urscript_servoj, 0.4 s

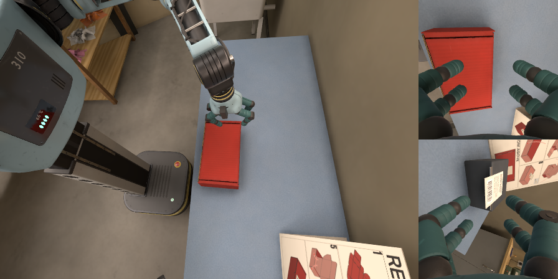R joints 58 95 -104 122 -21 -49 119, 452 -471 117, 82 -33 -47, 44 -18 88, 44, tips 19 -30 131, 19 30 131, -19 30 131, -19 -30 131. L joints 93 24 -103 88 84 -73 -117, 534 69 161, 17 -1 -98, 98 -3 17, 56, tips 19 36 119, 19 -36 119, -19 -37 119, -19 36 119. Torso joints 793. Base. Camera 547 -218 682, -14 38 -91, 99 8 -12
servoj([1.0106, 1.6549, -1.8116, 2.1313, -0.3609, -0.8568, 2.0783]) # right
rq_move(155) # right
set_thumb([0.019, -0.030, 0.131]) # right
set_index([0.019, 0.030, 0.131]) # right
set_middle([-0.019, 0.030, 0.131]) # right
set_ring([-0.019, -0.030, 0.131]) # right
servoj([1.6282, 0.4240, -1.8034, 1.5288, 1.4729, -1.2788, -2.0387]) # left
rq_move(127) # left
set_thumb([0.019, 0.036, 0.119]) # left
set_index([0.019, -0.036, 0.119]) # left
set_middle([-0.019, -0.037, 0.119]) # left
set_ring([-0.019, 0.036, 0.119]) # left
set_torso([0.793])
set_base([0.000, 0.000, 0.0000])

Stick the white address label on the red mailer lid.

servoj([1.0034, 1.4915, -1.7988, 1.9102, -0.3538, -0.8019, 2.1218]) # right
rq_move(192) # right
set_thumb([0.019, -0.021, 0.131]) # right
set_index([0.019, 0.021, 0.131]) # right
set_middle([-0.019, 0.021, 0.131]) # right
set_ring([-0.019, -0.022, 0.131]) # right
servoj([1.6284, 0.4246, -1.8035, 1.5301, 1.4726, -1.2789, -2.0381]) # left
rq_move(128) # left
set_index([0.019, -0.036, 0.118]) # left
set_middle([-0.019, -0.037, 0.118]) # left
